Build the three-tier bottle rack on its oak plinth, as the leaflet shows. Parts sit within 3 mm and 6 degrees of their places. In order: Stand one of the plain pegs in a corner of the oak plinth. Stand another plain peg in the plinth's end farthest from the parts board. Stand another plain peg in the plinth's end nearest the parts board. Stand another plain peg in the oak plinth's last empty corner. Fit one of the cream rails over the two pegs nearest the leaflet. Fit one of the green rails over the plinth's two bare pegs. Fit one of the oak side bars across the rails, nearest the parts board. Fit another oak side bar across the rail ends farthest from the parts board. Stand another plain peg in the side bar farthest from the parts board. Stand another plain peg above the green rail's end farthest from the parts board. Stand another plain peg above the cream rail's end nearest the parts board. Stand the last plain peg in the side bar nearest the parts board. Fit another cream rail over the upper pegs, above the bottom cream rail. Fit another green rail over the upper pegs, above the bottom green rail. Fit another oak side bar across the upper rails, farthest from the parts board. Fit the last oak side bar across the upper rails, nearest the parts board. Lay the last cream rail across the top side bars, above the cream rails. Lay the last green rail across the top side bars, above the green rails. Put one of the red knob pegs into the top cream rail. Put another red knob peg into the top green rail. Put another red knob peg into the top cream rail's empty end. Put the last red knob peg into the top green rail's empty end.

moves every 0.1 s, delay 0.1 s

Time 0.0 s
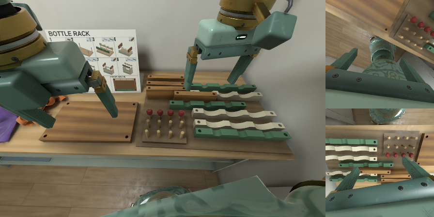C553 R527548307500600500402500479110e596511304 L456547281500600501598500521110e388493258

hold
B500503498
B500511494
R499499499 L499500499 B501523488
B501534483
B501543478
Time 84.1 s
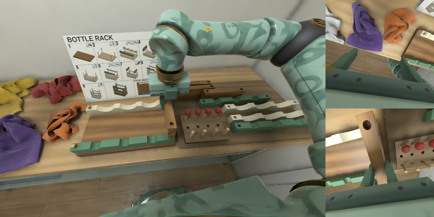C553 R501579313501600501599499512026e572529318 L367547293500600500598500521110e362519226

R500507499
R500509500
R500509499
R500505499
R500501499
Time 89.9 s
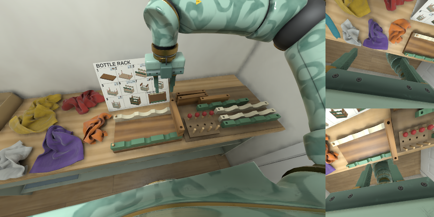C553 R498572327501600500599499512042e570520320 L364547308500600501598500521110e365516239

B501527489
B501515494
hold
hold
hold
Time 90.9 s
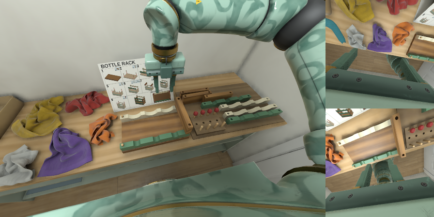C553 R498572327501600500599499512042e569520320 L364547308500600501598500521110e364516239

hold
R505499503501502500500
R512499507501506500496
R523506513502510500500
R531514518503514500500
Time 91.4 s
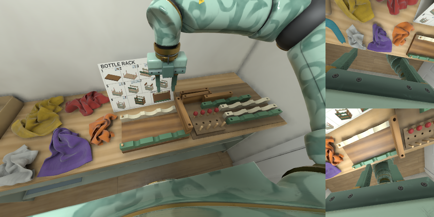C553 R501572329501600501600499508038e572520320 L364547308500600501598500521110e365516239

R536518521504517500500
R538520523504518500500
R539520523504518499500
R540520523504518499500
R540521523504518498500
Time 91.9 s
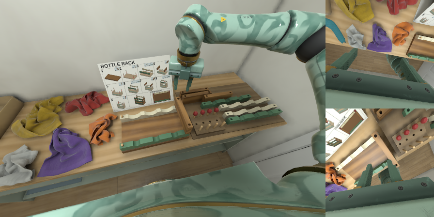C553 R519582340502600507598500479038e587526316 L364547308500600501598500521110e364516239

R539521523504518498500
R539520523504518498500
R540520523504518498500
R539520523503518498500
R539520522503519497500
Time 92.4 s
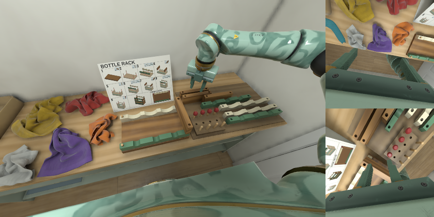C553 R540593352507599512585500448038e598532311 L364547308500600501598500521110e364516239

R539520522503518497500
R540520522504518497500
R540520522503518497500
R539520522503518497500
R539520522503518497500
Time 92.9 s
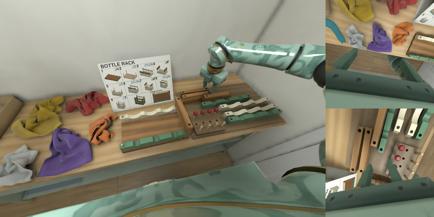C553 R561604364516598513563500422038e603538308 L364547308500600501598500521110e364516239

R539520521502518496500
R538520521502518496500
R537520521502517496500
R534519518502515497500
R527517515502513498500
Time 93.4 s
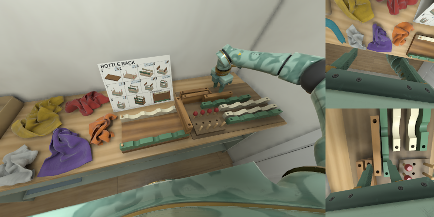C553 R582615376526596509534499406038e600544309 L364547308500600501598500521110e364516239

R517515509501508498500
R508513505501504499500
R502507502
hold
hold
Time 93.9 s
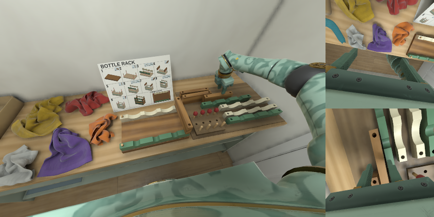C553 R591622380530595506521500402038e596549311 L364547308500600501598500521110e364516239

hold
R500500500
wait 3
R499507498499500500500
R499516498
R500523498
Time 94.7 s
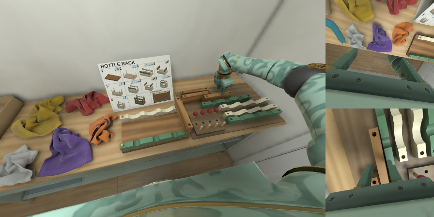C553 R590624380530595506521500402038e596549312 L364547308500600501598500521110e364516239

R500525499500501500500
R500522499
R500516500
R500509500
R500503499
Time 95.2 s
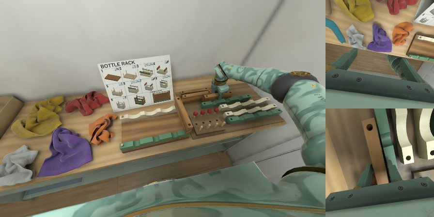C553 R590635380530595505520499402038e592556312 L364547308500600501598500521110e364516239

hold
hold
hold
R500499500500500500462
hold
hold
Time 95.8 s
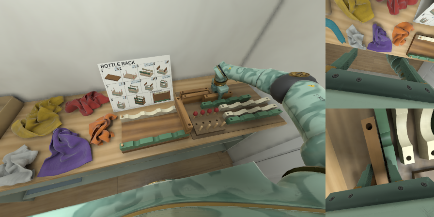C553 R590635380530595506521499402026e592556312 L364547308500600501598500521110e364516239

hold
R500496499
R500489499
R501477500
R500467500
R499461500
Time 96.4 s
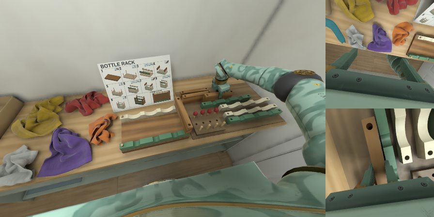C553 R590631380530595506521499402026e593554312 L364547308500600501598500521110e364516239

R500462500
R501469500
R500478500
R500487500
R500494499
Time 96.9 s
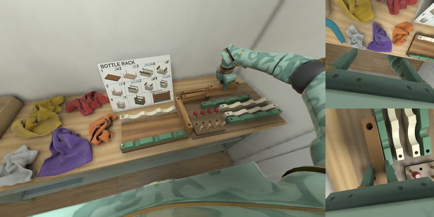C553 R590615380530595506521499402026e597545311 L364547308500600501598500521110e364516239

hold
hold
hold
R494493498500498500500
R487487495500495500500
R474483489500492499500e504488498
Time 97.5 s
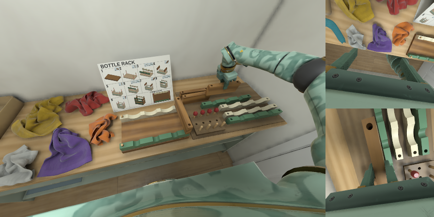C553 R589613380530595506521499402026e598544311 L364547308500600501598500521110e364516239

R463482484500488500500e504486498
R455481481500486500500e502487499
R452481479500485500500e498488501
R451482479500485500500e494489504
R451481479500485500500e490487506
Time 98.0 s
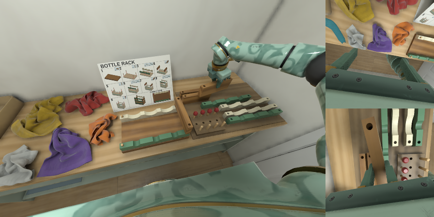C553 R570604372528595512542499409026e599538310 L364547308500600501598500521110e364516239

R451484478499484500500e487490508
R449486479499484501500
R449492478499484500500
R448495478500484500500
R448498478500484500500
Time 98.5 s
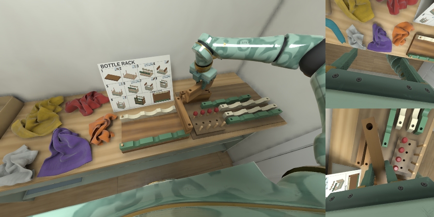C553 R544597361524595519566499425026e592533314 L364547308500600501598500521110e364516239

R448499478500484501500
R449499478500484501500
R449499477499484500500
R448501477499484500500
R449503478500484501500
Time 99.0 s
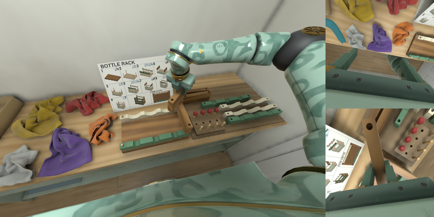C553 R517597350517595525585499447026e576532321 L364547308500600501598500521110e364516239

R450506478500484501500
R450508478500484501500
R449509478500484500500
R450509478500484500500
R450510477500484501500
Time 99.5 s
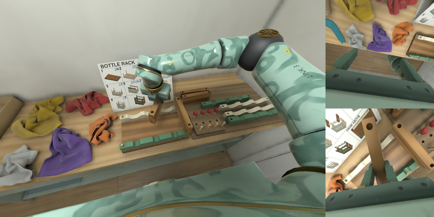C553 R490601338509595529596498474026e555535324 L364547308500600501598500521110e364516239

R450510477500485501500
R450510478500484501500
R450510478501484501500
R451510478501485501500
R452510479500485500500
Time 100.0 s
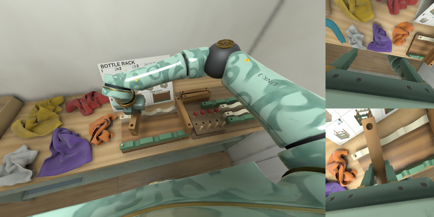C553 R463607327501595530600498503026e532540320 L364547308500600501598500521110e364516239

R458512481500487501500
R467514485500489501500
R481514491
R492513497500497501500
R499508500
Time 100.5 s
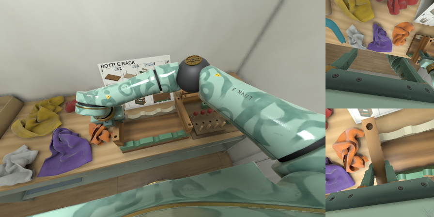C553 R444614318495595529597498523026e516545312 L364547308500600501598500521110e365516239

hold
hold
hold
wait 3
R501500500501501500500
R502502499
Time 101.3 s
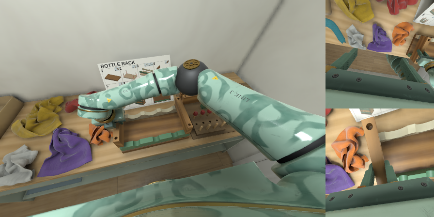C553 R443616318494595529597499525026e516547312 L364547308500600501598500521110e364516239

R502505499
R501507499
R501508500
R500509499
hold
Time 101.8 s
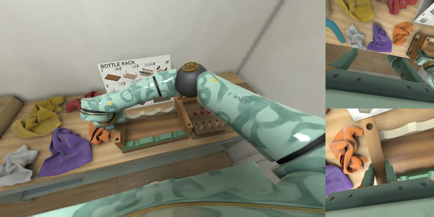C553 R444620318494595530597499524026e516549312 L364547308500600501598500521110e364516239

R500501499
hold
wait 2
R501501500500500500516
hold
hold
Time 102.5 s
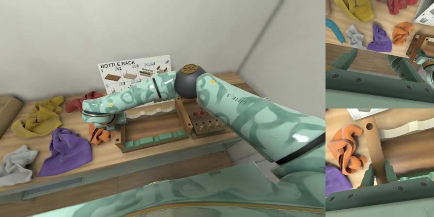C553 R443621318494595530597499524026e515550312 L364547308500600501598500521110e364516239

hold
R500494499
R500486499
R502476500
R507467500499502499500
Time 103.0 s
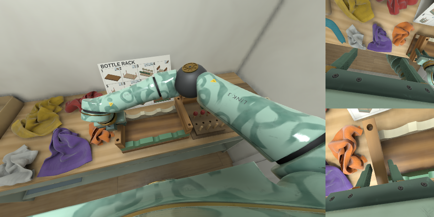C553 R444619318494595530597499524042e516548312 L364547308500600501598500521110e364516239

R517470500497507499485
R531484501495513499500
R541496501494517499500
R544500501493519499500
R544500500493519500500
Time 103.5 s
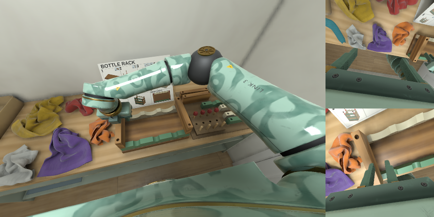C553 R455608318499597525600499508027e525541317 L364547308500600501598500521110e364516239

R543500500493519500500
R543500500493518500500
R543501500492518501500
R544501500492519502500
R544501500493519502500
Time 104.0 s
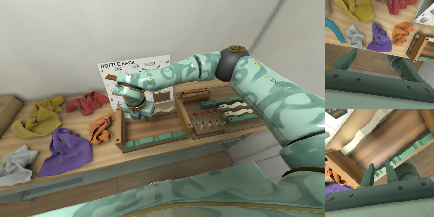C553 R478608318503599512597500475027e546544323 L364547308500600501598500521110e364516239

R542500500494518502500
R542500500494518502500
R542500500494519503500
R542500500494519503500
R541500500494518504500
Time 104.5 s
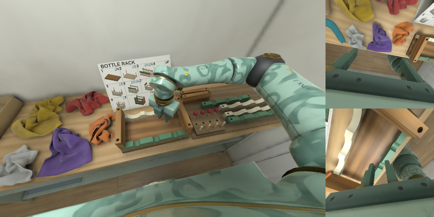C553 R500608318500600500583500443027e572548321 L364547308500600501598500521110e364516239

R540500501494518504500
R541500501495518505500
R541499501496518505500
R541500501496518505500
R540502502496518505500
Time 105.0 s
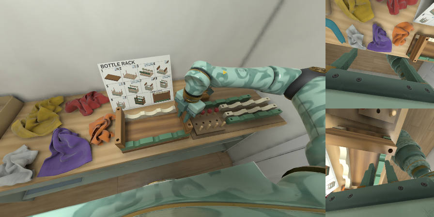C553 R521608319489599492559500419027e598552309 L364547308500600501598500521110e364516239

R540510502497518506500
R540521502498518506500
R536529502498516505500
R529532501498513504500
R520529501499509503500
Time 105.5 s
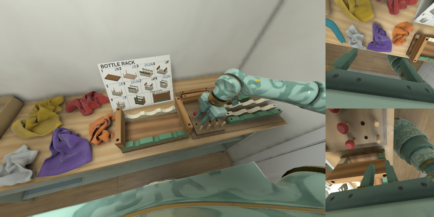C553 R542616320476597493530500405027e618552290 L364547308500600501598500521110e364516239

R511522501500505502500
R505514500
hold
hold
hold
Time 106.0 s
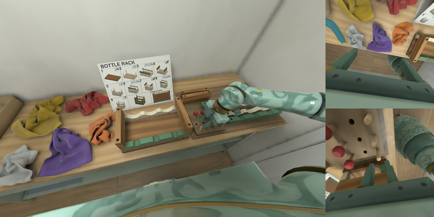C553 R548626320472596494522500402027e621554285 L364547308500600501598500521110e364516239

hold
hold
R500505500
R501511501500500501500
R501516501
R500518500
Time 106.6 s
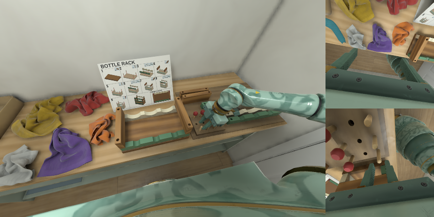C553 R548629320471596494522500402027e621555285 L364547308500600501598500521110e364516239

R499516499
R500511499
R500505500
hold
R500500499
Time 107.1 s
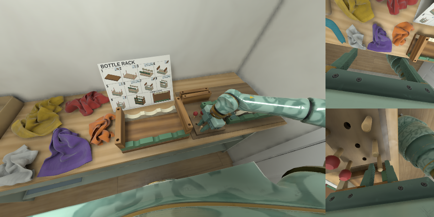C553 R548635320471596494522501402027e620558286 L364547308500600501598500521110e364516239

R500500499500500500473
hold
hold
hold
R500499500
R500494500
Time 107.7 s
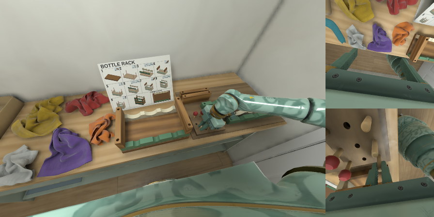C553 R548635320471596494522500402010e620558286 L364547308500600501598500521110e364516239

R500488500
R501482500
R501479500
R500482500
R500487500
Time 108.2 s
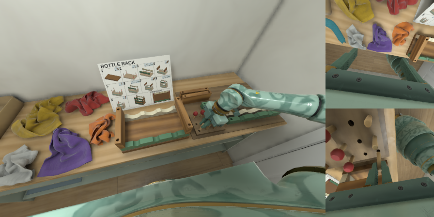C553 R548628320471596494522501402010e621555285 L364547308500600501598500521110e364516239

hold
R500498499
hold
hold
R498492500
R494482501
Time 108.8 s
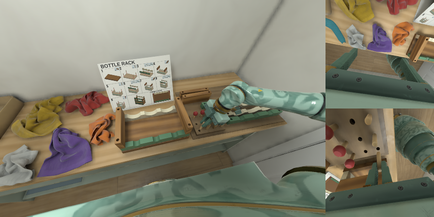C553 R548625320471596494522500402010e621554285 L364547308500600501598500521110e364516239

R486470502
R479462503
R474456504e488493520
R470456504e484492525
R464462506500500500500
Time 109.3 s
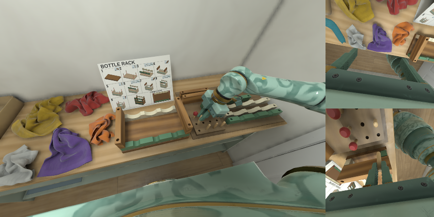C553 R540609322471596494522501402010e618551290 L364547308500600501598500521110e364516239

R457473506
R450485508
R447494508
R446498508
R446499508
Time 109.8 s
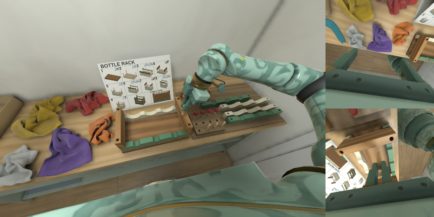C553 R516597325472596494522500402010e601552308 L364547308500600501598500521110e364516239

R446500508
R447500508501501501500
R446500508
R446500508
R446500508
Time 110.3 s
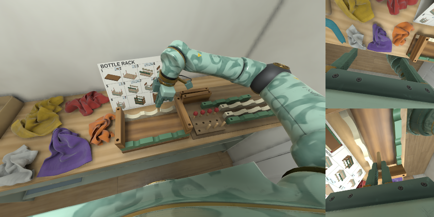C553 R488596330472596495521501402010e574553320 L364547308500600501598500521110e364516239

R447500508
R447500508
R447500509
R447500509
R448501508
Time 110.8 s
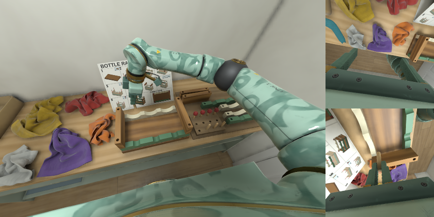C553 R459596334472596495521501402010e545552322 L364547308500600501598500521110e364516239

R455504507
R464508506
R478512504
R491514503
R499509502
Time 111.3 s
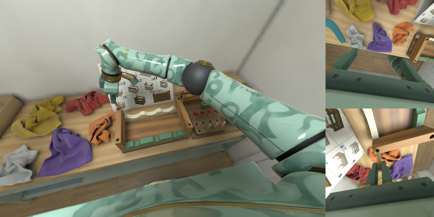C553 R438599338472596496521502402010e521550315 L364547308500600501598500521110e365516239

hold
R501500500
hold
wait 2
R501502500
R501504500500500501500
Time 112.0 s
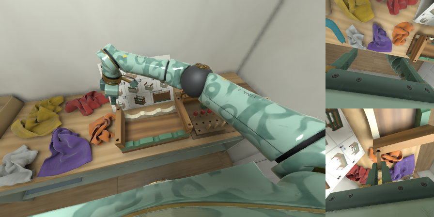C553 R437601338471596496521502402010e521551314 L364547308500600501598500521110e364516239

R501507499
R501508499
R501510499
R500511499
hold
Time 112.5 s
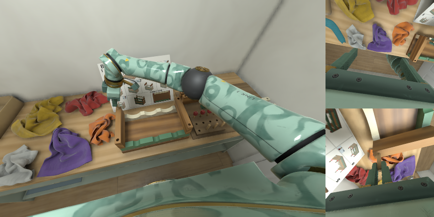C553 R438605338470595496521502402010e521554314 L364547308500600501598500521110e364516239

hold
R500501500
R500501500500500500516
hold
hold
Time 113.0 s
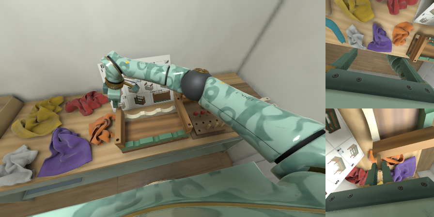C553 R438607338470595496521503402027e521555314 L364547308500600501598500521110e364516239

hold
R500495499
R500487499
R503477500
R508469499500500499500
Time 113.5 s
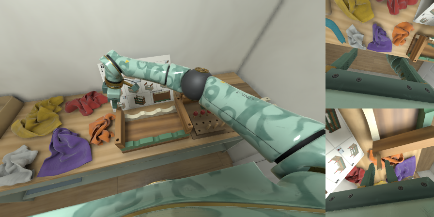C553 R438605338470595496521503402026e521553314 L364547308500600501598500521110e364516239

R521473497500500498500
R538487495500500497500
R551499494500500496500
R555505494500500496500
R556508493500499496500
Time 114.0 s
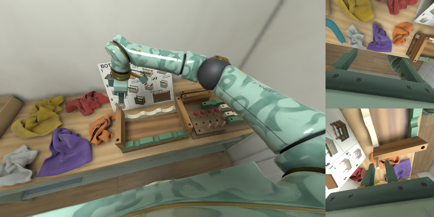C553 R452595336474596497521503402026e536549320 L364547308500600501598500521110e364516239

R555509493500499496500
R555509493500500495500
R555508493500500495500
R555508493500500495500
R555509493500500495500
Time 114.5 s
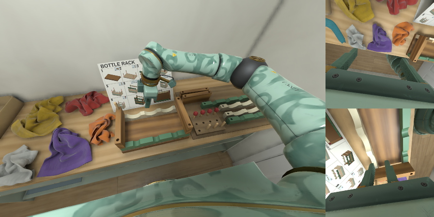C553 R481599333480598498521502402026e563550322 L364547308500600501598500521110e364516239

R555509492500500495500
R555509492500499495500
R555509493500499496500
R555509493500500496500
R555509493500500495500
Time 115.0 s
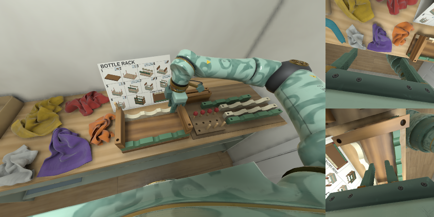C553 R509604329487599499522502402026e587550316 L364547308500600501598500521110e364516239

R556509493500500495500
R555512493500500495500
R553517493501500495500
R550522494501500496500
R548526494500500496500
